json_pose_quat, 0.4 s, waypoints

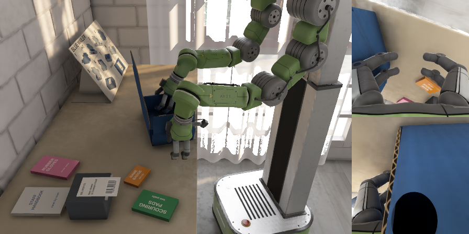R 523 -103 14, 53 1 -85, -1 100 1, 20, tips 18 -18 131, 18 18 130, -18 18 131, -18 -18 130. L 519 231 50, 11 -25 -96, 3 97 -24, 46, tips 18 31 130, 18 -31 130, -18 -31 131, -18 31 130. Base. Camera 698 1084 754, -17 -82 -55, -98 22 -2
{"right": {"position": [0.523, -0.103, 0.014], "rotation": [0.275, -0.003, 0.961, 0.004], "gripper": 0.020, "thumb": [0.018, -0.018, 0.131], "index": [0.018, 0.018, 0.130], "middle": [-0.018, 0.018, 0.131], "ring": [-0.018, -0.018, 0.130]}, "left": {"position": [0.519, 0.231, 0.050], "rotation": [0.058, 0.008, 0.991, -0.123], "gripper": 0.046, "thumb": [0.018, 0.031, 0.130], "index": [0.018, -0.031, 0.130], "middle": [-0.018, -0.031, 0.131], "ring": [-0.018, 0.031, 0.130]}, "base": [0.000, 0.000, 0.000]}

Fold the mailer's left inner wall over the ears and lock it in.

{"right": {"position": [0.522, -0.106, -0.002], "rotation": [0.293, -0.002, 0.956, 0.000], "gripper": 0.019, "thumb": [0.018, -0.018, 0.130], "index": [0.018, 0.018, 0.131]}, "left": {"position": [0.521, 0.193, 0.080], "gripper": 0.047, "thumb": [0.018, 0.030, 0.131]}, "base": [0.000, 0.000, 0.001]}
